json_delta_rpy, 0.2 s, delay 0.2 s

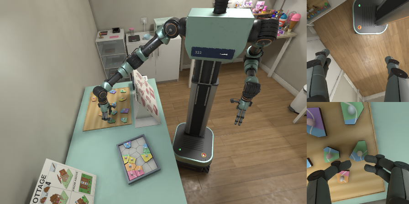R 372 -646 51, 1 1 -100, 98 19 1, 27, tips 0 -23 130, 12 21 131, -12 21 130. L 165 238 88, 0 -3 -100, -100 7 -1, 126, tips 0 75 145, 12 -74 147, -12 -74 147. Base. Camera 1008 -61 930, -68 -24 -69, -29 96 -5

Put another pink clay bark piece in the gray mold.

{"right": {"position": {"x": -0.5, "y": -1.1, "z": -0.6}}, "left": {"position": {"x": -0.5, "y": -1.0, "z": 0.5}}, "base": {"forward": 1.0, "left": 0.6, "turn_left": 0.0}}
